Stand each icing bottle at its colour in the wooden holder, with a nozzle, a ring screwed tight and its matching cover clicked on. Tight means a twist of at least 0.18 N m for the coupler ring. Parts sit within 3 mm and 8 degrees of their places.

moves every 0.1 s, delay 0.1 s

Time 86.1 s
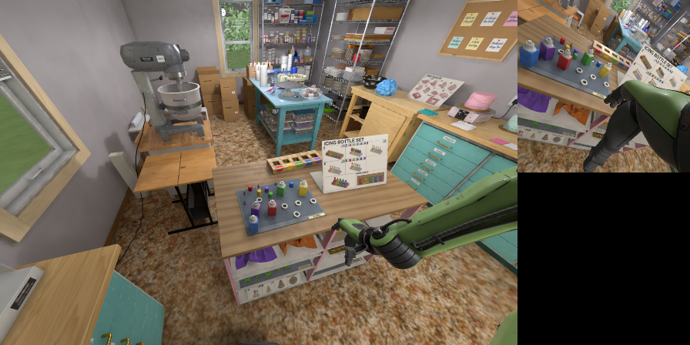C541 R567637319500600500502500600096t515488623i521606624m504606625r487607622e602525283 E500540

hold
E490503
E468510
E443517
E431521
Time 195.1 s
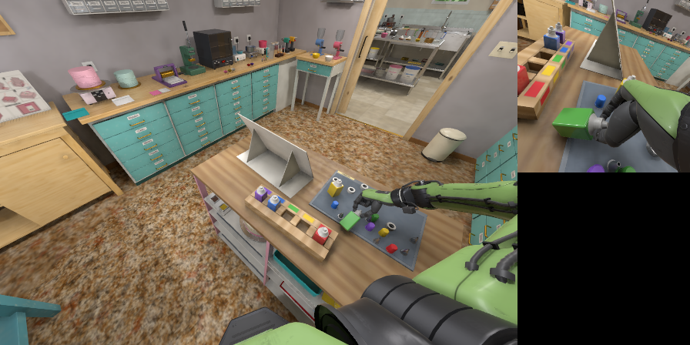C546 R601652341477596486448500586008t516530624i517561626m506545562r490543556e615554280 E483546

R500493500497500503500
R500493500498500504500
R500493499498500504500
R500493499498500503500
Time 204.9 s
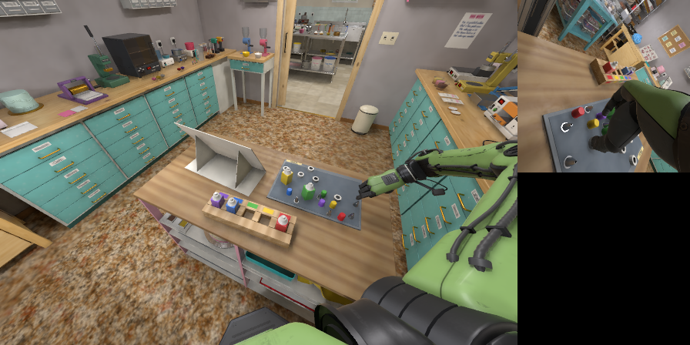C546 R603635348490596526402496480026t515518624i516576626m506544574r490540566e608545293 E483546

Rt500494501i501507501m499500508
Rt499484501i503518501m499508528
Rt500475500i505522500m499535546
Rt500475498i505521498m501557541
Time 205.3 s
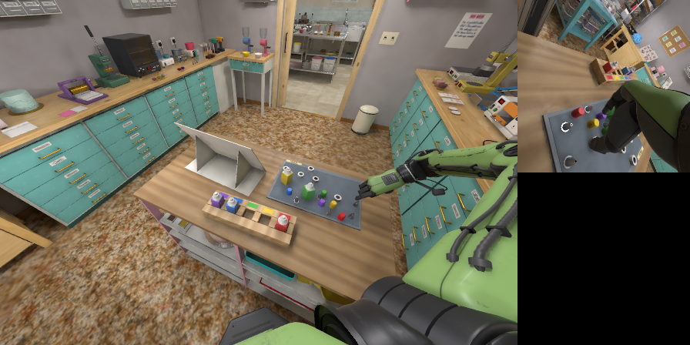C546 R603635348491596526402496480036t515513625i517583627m505543584r490540566e608545293 E483546

Ri504512498m501547524
Ri503507498m500530504
Rm500514499
Rm500508499
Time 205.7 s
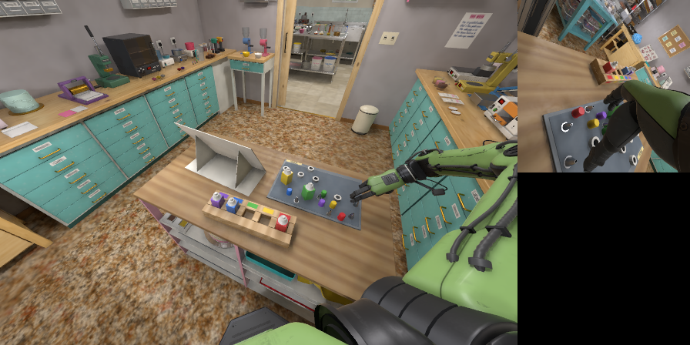C546 R603635348491596526402496480096t515488623i522604625m506598626r490540566e608545293 E483546

R496499504502502501500t500506501i501494500m500492500
R488498513506506502500t500511501i501490500m500487500
R481496521510511503500t500515501i501490500m500488500
R478495524512513504500t500513500i500490499m500488500
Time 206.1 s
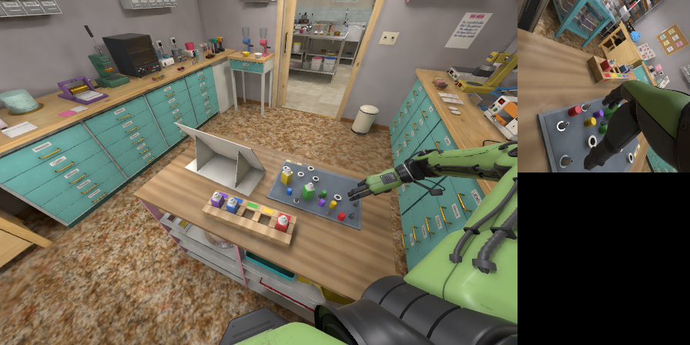C546 R601635350491595530402496483088t515493624i524597626m506597625r490540566e609545291 E483546

R477494523512513504500t500512500i500489500m500488500
R477493522511514505500t500513500i500488500m500488500
R477494521511515506500t500513500i500487500m500488500
R478494519510515506500t500511500i500489500m500490500
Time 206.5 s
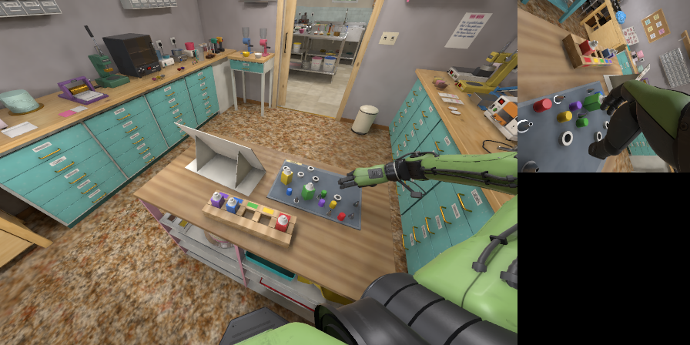C546 R592632361493588546400491502058t515510624i524583625m506582625r490540566e612547285 E483546

R479495516509515506500t500503500i500495500m500495500
R480495514508516506500t500502500i500497500m500497500
R481496513507516507500t500499500i500499500m501500500
R483496511506516507500t500504500i500497500m500497500r500500499
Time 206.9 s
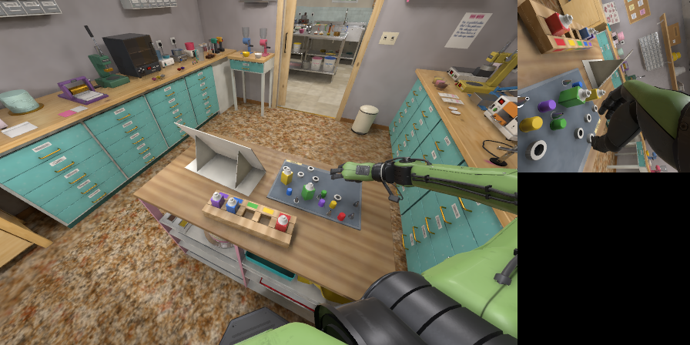C546 R583629369498581558404482522040t515518624i524574625m506573625r490540566e616553278 E483546

R484497508506517507500t500501500i500499500m500499500r500499500
R486497506505517507500t500505500i500498500m500498500r500499500
R488498505504516507500t500501500i500501500m500501500r500500501
R490499505503516507500
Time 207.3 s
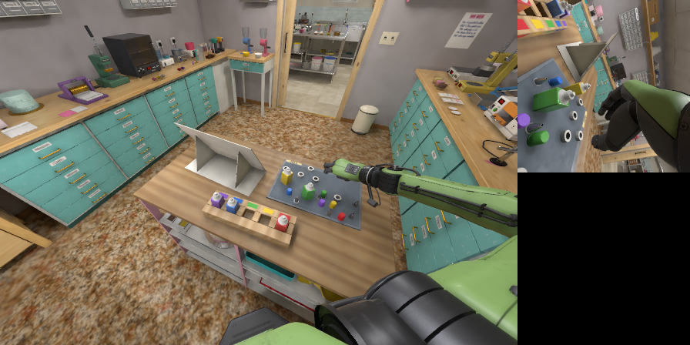C546 R577628373506577564415470543036t515521624i524572625m506571625r490540566e617563272 E483546

R491499504502517508500i500501500
R493499503502517508500
R494499502501516508500
R495500502501516508500
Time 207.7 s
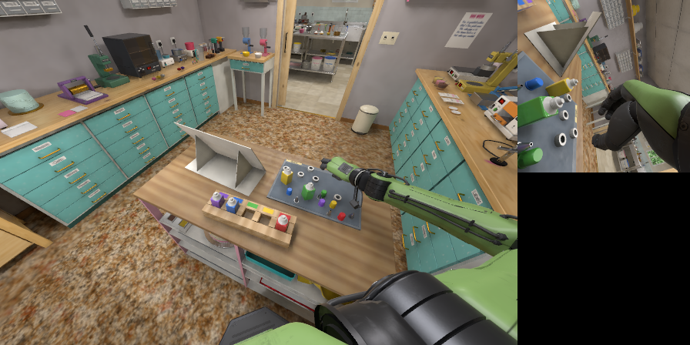C546 R573627374513575564432460561036t515521624i524572625m506572625r490540566e616575268 E483546

R496500502500516508500
R496500502499516508500
R498501502499516508500
R498501502499516508500
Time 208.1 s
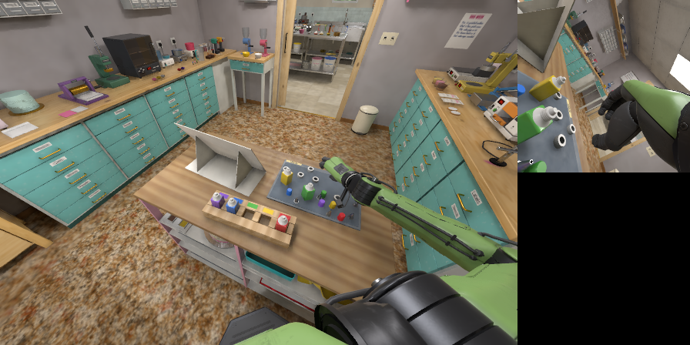C546 R572628375519577561453453575036t515521624i524572625m506572625r490540566e612588265 E483546

R498501501498516508500
R499502501498516509500
R499502502497516509500
R499502502497516508500
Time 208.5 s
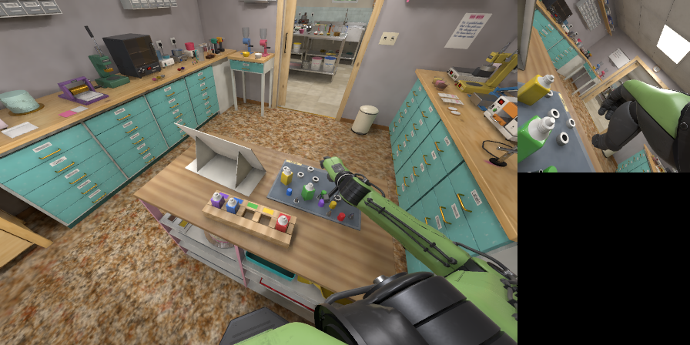C546 R572629375522582553478451584036t515521624i524572625m506572625r490540566e605599266 E483546

R498503501496516508500
R497504501495515509500
R497504501495515509500
R497504501494515509500
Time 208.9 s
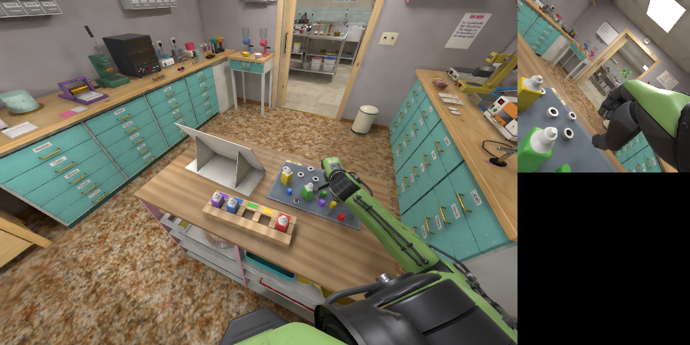C546 R571631375522588543505455589036t515521624i524572625m506572625r490540566e597609269 E483546

R495505501493514508500
R493505500492514508500
R492505499492514509500
R490505498491513509500
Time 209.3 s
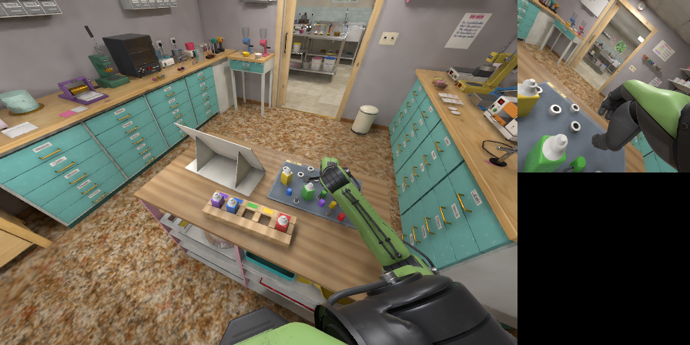C546 R569633375518594530529466590036t515521624i524572625m506572625r490540566e586616275 E483546

R488505498490513508500
R486505497489512508500
R484505496489511508500
R482504495489510508500
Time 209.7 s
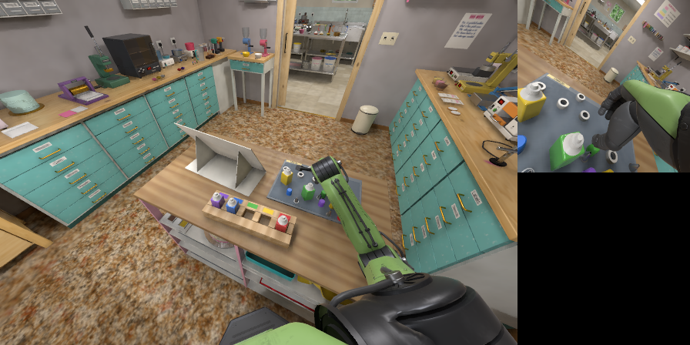C546 R563635374509599513549484586036t515521624i524572625m506572625r490540566e575619282 E483546

R483501495490508507500
R490500497
hold
R500500499500500500500
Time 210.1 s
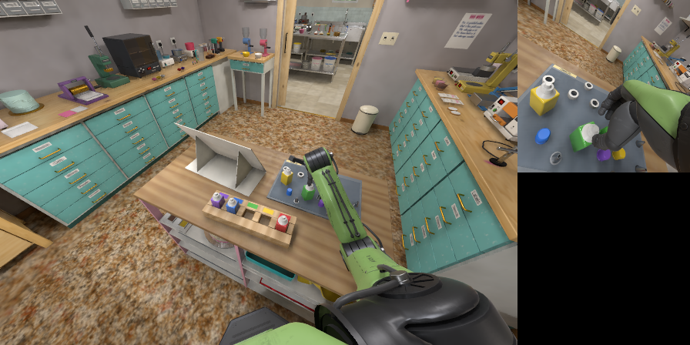C546 R557636371500600500559500581036t515521624i524572625m506572625r490540566e567620288 E483546

hold
R500503501
R501510503
R502515503500499500500
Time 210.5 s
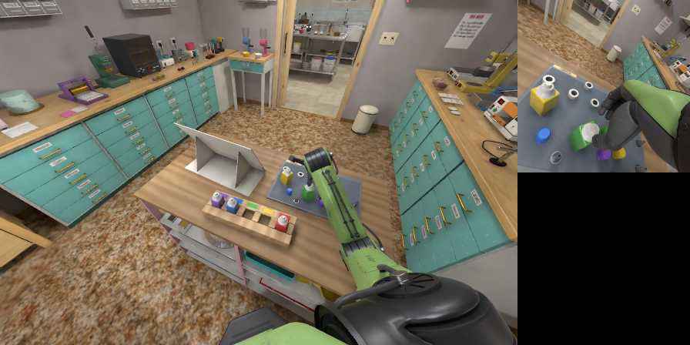C546 R557637371500600500559500581036t515521624i524572625m506572625r490540566e567620288 E483546

R501515501
R500513500500498500500
R500511500
R500508500500499500500
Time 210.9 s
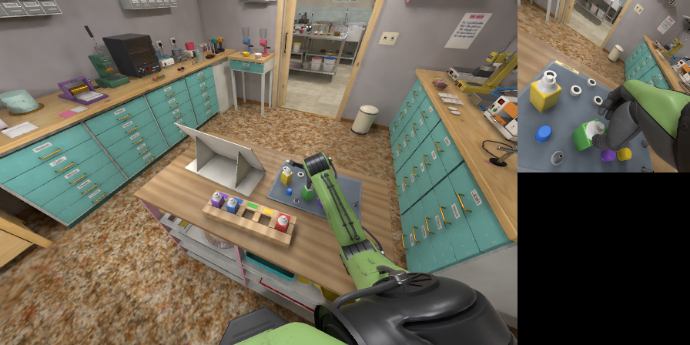C546 R557643372500600500558500582036t515521624i524572625m506572625r490540566e567621286 E483546

R500504500
hold
hold
hold
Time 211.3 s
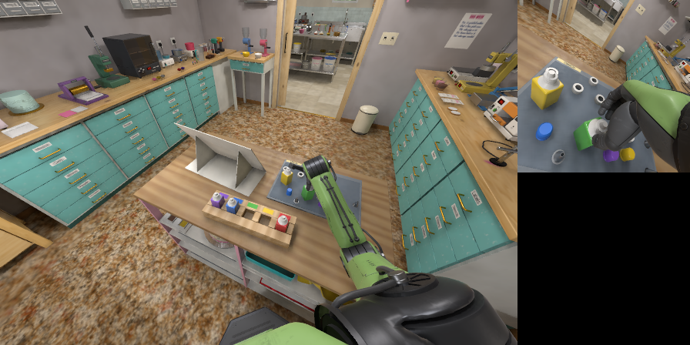C546 R557645372500600500557500582036t515521624i524572625m506572625r490540566e567622285 E483546

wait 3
R501500500
hold
R500500500
hold
Rt500505500i500495500m500495500
hold
Rt500505500i500495500m500495500
Rt500504500i500495500m500495500
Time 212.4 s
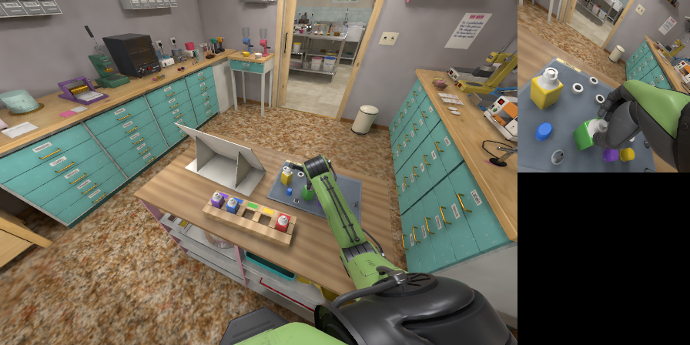C546 R558645372500600500557500582028t515525624i524568625m506568625r490540566e567622285 E483546

Rt500504500i500495500m500495500
Rt500499500i500495500m500495500
Ri500495500m500495500
Ri500495500m500495500
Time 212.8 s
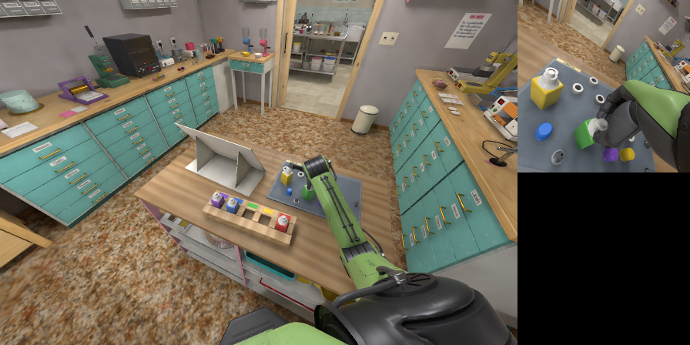C546 R558645372500600500557500582021t515527625i524562625m506562625r490540566e567622285 E483546

Ri500494500m500495500
Ri500494500m500495500
Rt500505499i499499499m500499499
Rt501512497i499497498m500498498r500500498
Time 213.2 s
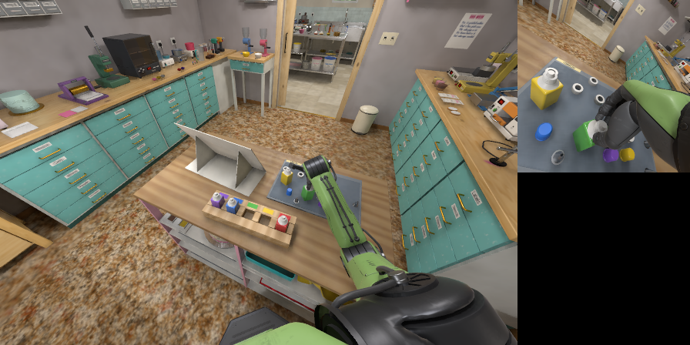C546 R558645372500600500557500582018t515524625i524557626m506558626r490540566e567622285 E483546

Rt501519495i498495497m500495497r500500497
Rt501519495i499492497m499493497
Ri498491497m499492496r500500497
Rr500500497
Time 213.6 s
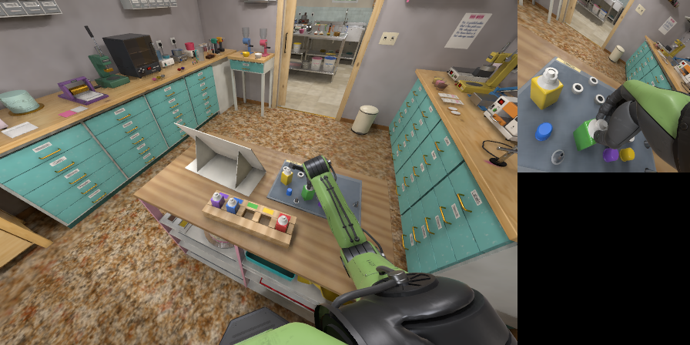C546 R558645372500600500557500582015t515528624i524558625m506559625r490540564e567622285 E483546

hold
Rr500500497
hold
R500495500
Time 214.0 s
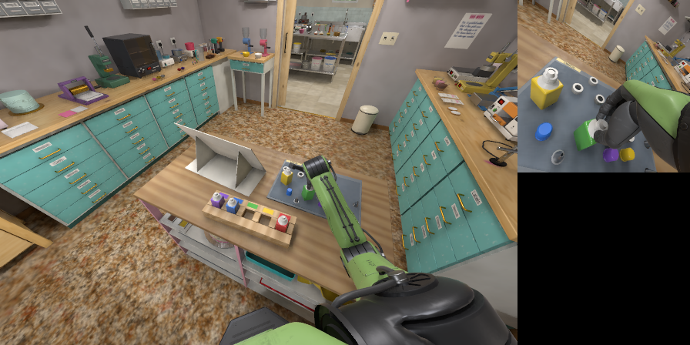C546 R558645372500600500557500582015t515528624i523558625m506558625r490540560e567622285 E483546

R500484500500502500500m500492497r500501497
R496473498
R486467492500498500500
R476470486500492500500r500501499
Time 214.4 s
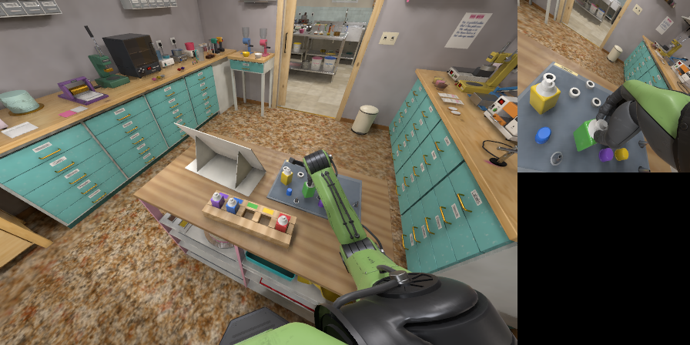C546 R556638371500600500558500581015t515528624i523558625m506558625r490541557e567621287 E483546

R466478481500487500500
R461487478499483500500
R460491477499481500500r500501499
R461491478500481500500
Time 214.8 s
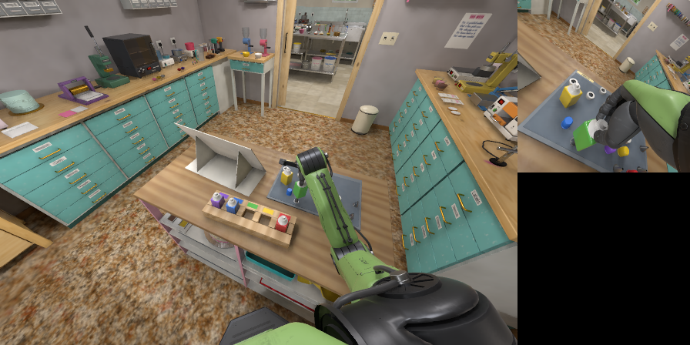C546 R542629364500600500541500591015t515528624i523558625m506558625r490542556e561623287 E483546

R462491478500482500500
R463491479500482500500
R464492480499482500500
R464492480499482500500
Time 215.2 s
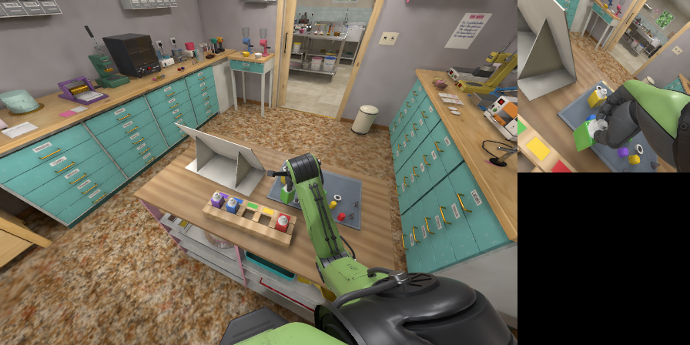C546 R527626355500600500514499599015t515528624i523558625m506558625r490543556e551628284 E483546

R465492481500482500500
R468492482500482500500
R472493484500485500500
R479495488500489501500
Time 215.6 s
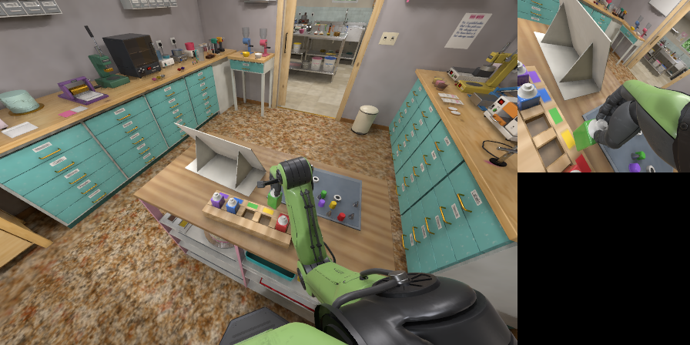C546 R513623347501600500488500599015t515528624i523558625m506558625r490543556e538630281 E483546

R488497494500494500500
R496499498499498500500
hold
hold
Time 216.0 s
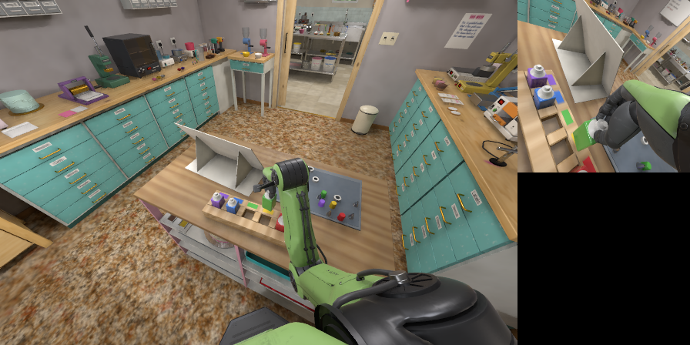C546 R509622345500600500480500598015t515528624i523558625m506558625r490543556e532630280 E483546

B500500503
B500500515
B500500533
B500500548
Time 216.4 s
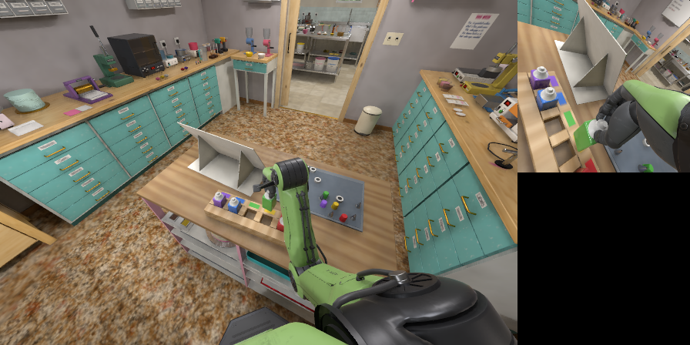C546 R509622345500600500480500598015t515528624i523558625m506558625r490543556e532630280 E483546

R498499500 B500500551
B500500542
B500500524
hold
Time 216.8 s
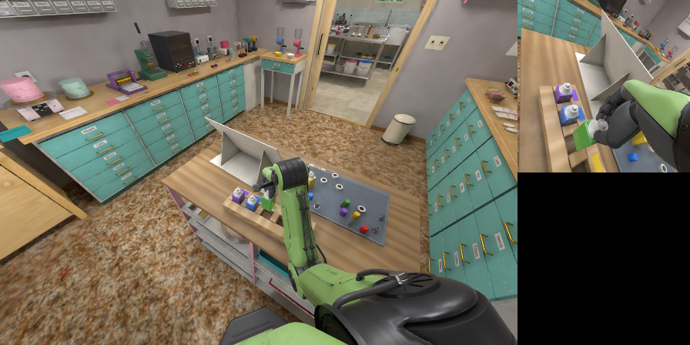C546 R509622345500600500480500598015t515528624i523558625m506558625r490543556e533630280 E483546

R502500500
R501500500
hold
hold
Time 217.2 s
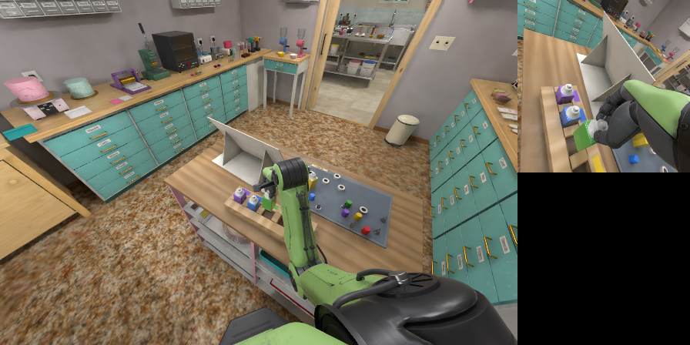C546 R509622345500600500481500598015t515528624i523558625m506558625r490543556e532630280 E483546

R500508500
R501517500500501500500
R502522500t500516496i499491497
R501521500
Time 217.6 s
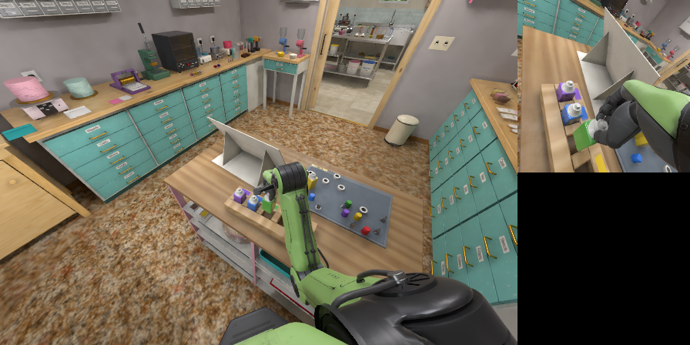C546 R509626345500600500481500598015t515528624i523558625m506558625r490543556e533632278 E483546

R500519500
R499515500
R499508500
hold
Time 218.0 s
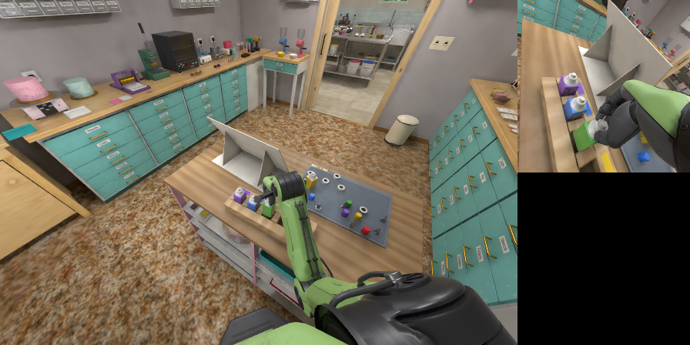C546 R510634345500600500481500598015t514528624i524558625m506558625r490543556e535634272 E483546

hold
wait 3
R499499499500499500500t502517495
hold
R499500500500500500500
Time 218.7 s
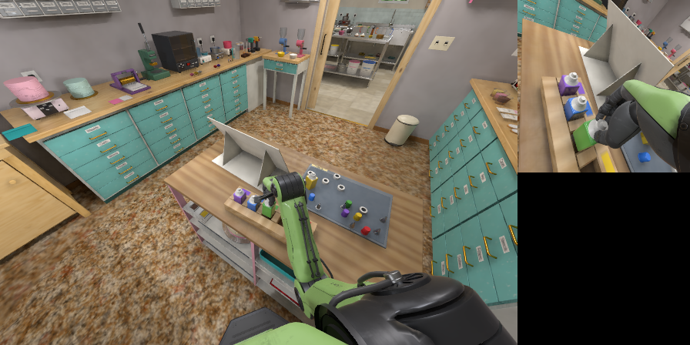C546 R509634345500600500481500598015t514528624i524558625m506558625r490543556e535634271 E483546

R500500500
hold
hold
R500501500
R500504500
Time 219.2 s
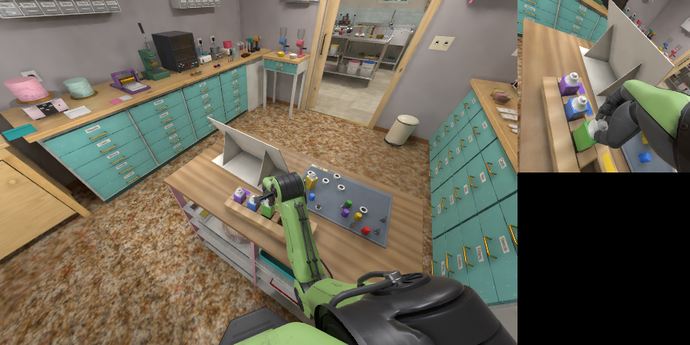C546 R509634345500600500481500598015t514528624i524558625m506558625r490543556e535634271 E483546

R500505500
R500505500
R500505500
R500505500
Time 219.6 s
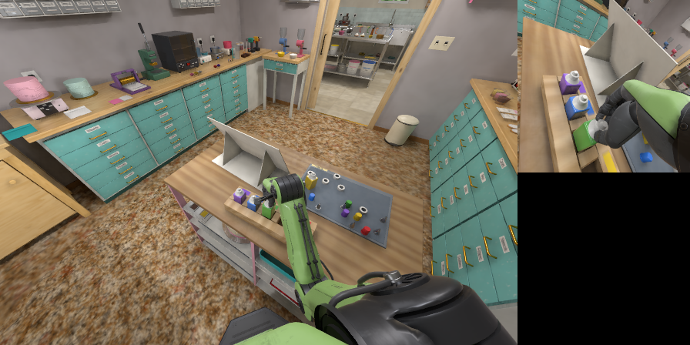C546 R509636345500600500481500598015t514528624i524558625m506558625r490543556e535634270 E483546

R500504500
R500504500
R500505499
R500505499
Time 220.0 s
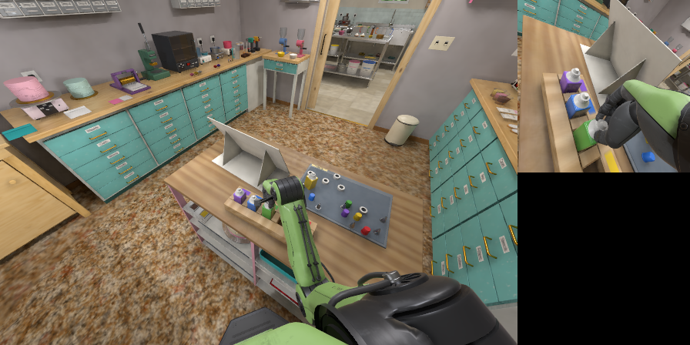C546 R509638345500600500481500598015t514528624i524558625m506558625r490543556e536635268 E483546

R500505500
R500504500
R500504500t503517495m500491496
R500504500
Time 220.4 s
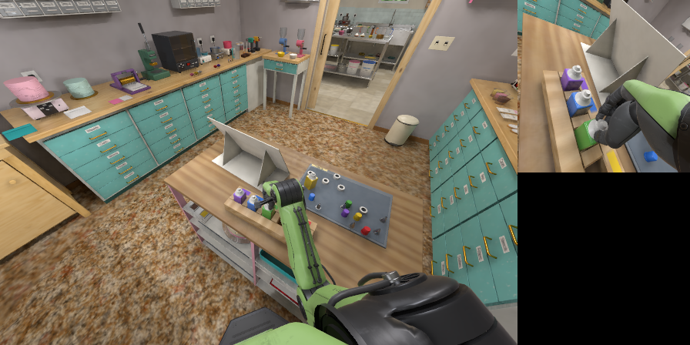C546 R509641345500600500481500598015t514528624i524558625m506559625r490543556e536635267 E483546

R500505500
R500505500
hold
hold
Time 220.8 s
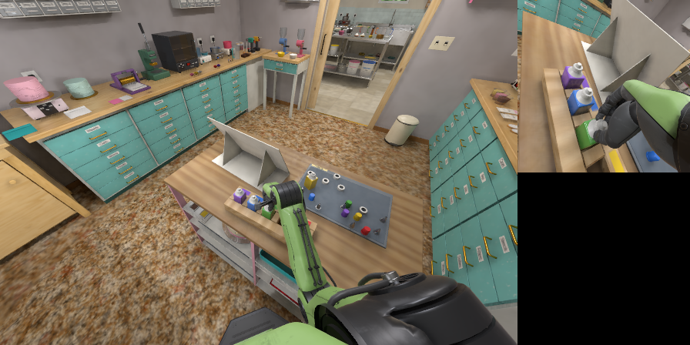C546 R510643345500600500481500598015t515528624i524558625m506558625r490543556e537636265 E483546

hold
Rt501513497i498493498m499494497
R500500500t500504499i499498499m500498499
Rt500499500i500501500m500501500
R500497500t500498500i500502500m500502500
R500487500t500497500i500503500m500503500
R502477503501501500500t500496500i500504500m500504500
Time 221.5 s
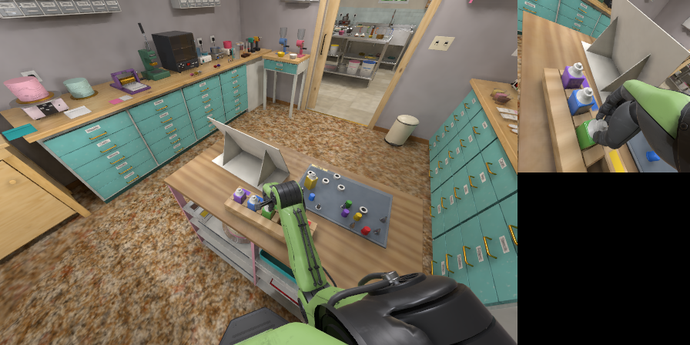C546 R510643345500600500481500598019t515526625i524560626m506560625r490543556e537635266 E483546

R509475512501506500500t500492500i500512500m500512500r500498504
R518481522500512500500t500496500r500499505
R525491530499515500500t500499500r500500507
R528499534499516500500r500499506
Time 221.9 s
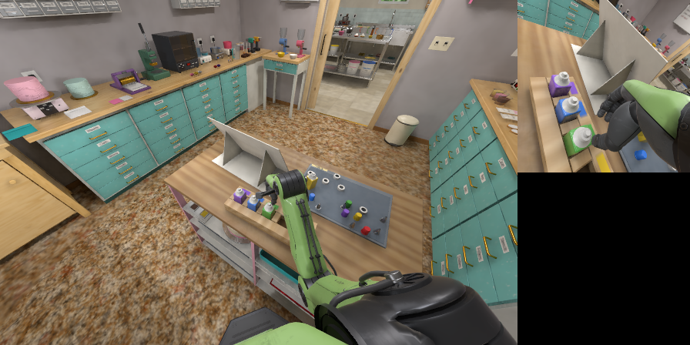C546 R513634350500600500489499599035t515520625i524570626m506570625r490541559e539633275 E483546

R530504535500516500500r500499505
R531506535501515500500
R529506533501513500500
R526505529501511500500
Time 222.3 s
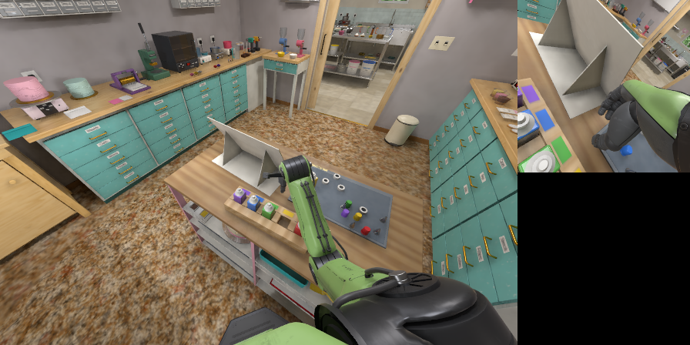C546 R525635364500600500512500599037t515521625i524572626m506572625r490541565e547628285 E483546

R521504523500509500500
R516503517500506500500
R509501510501503500500
R504500503
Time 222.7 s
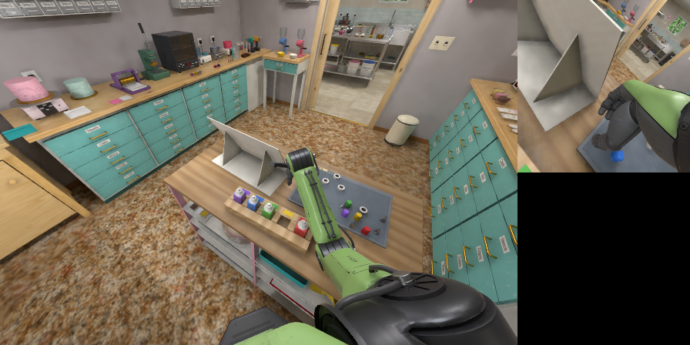C546 R534637374500600499526501597037t515521625i524572626m506572625r490541565e552624290 E483546

hold
R501500499500500500500
B500500499
B500500489
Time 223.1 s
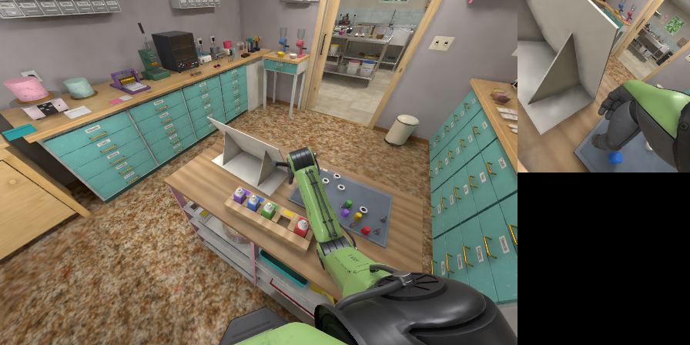C546 R535637375500600500527500596037t515521625i524572626m506572625r490541565e552624291 E483546

Rr500499501 B500500472
R501499500500500500500 B500500457
B500500454
B500500462
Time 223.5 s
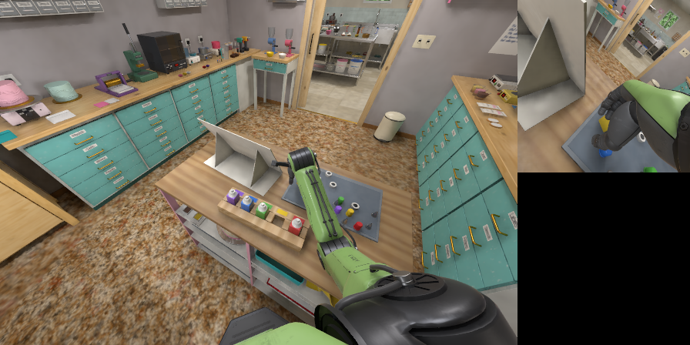C546 R536637375500600500527500596037t515521625i524572626m506572625r490540566e553624290 E483546

B500500479
R498500500
R498500500
hold
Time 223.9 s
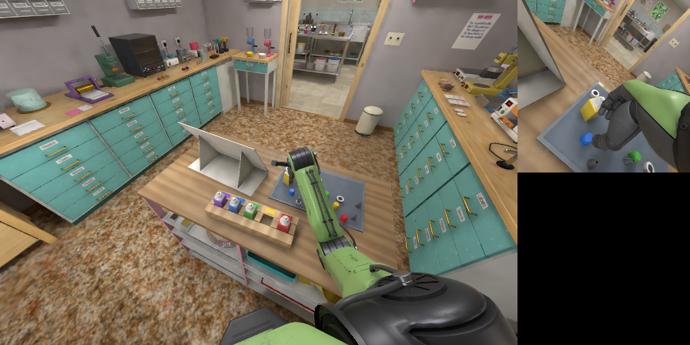C546 R535637375500600500527500596037t515521625i524572626m506572625r490540566e552623291 E483546

hold
hold
R502497513500501500500
R505496528
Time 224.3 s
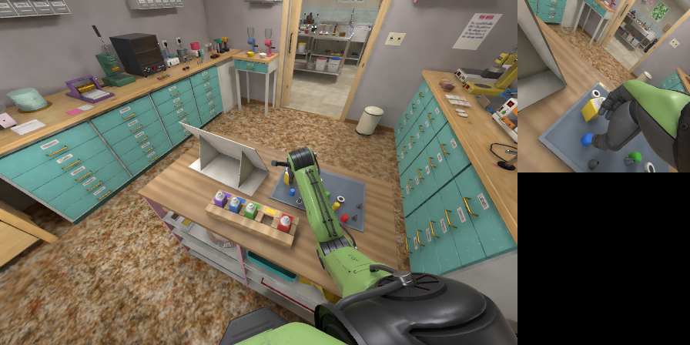C546 R535637375500600500527500596037t515521625i524572626m506572625r490540566e552624291 E483546

R507498536500501500500
R507501536500501500500
R506502531
R505502523
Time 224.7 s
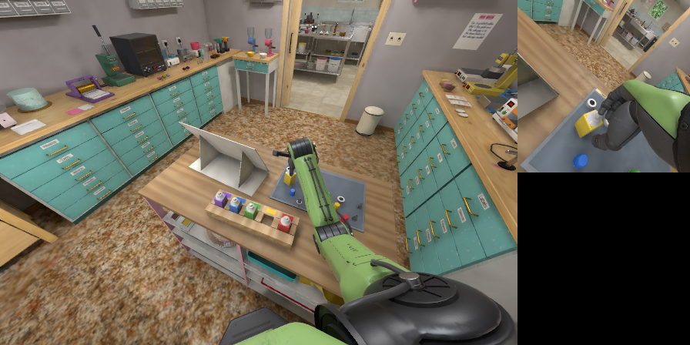C546 R538636388500600500529501596037t515521625i524572626m506572625r490540566e550617300 E483546

R503502512
hold
R501500500
hold
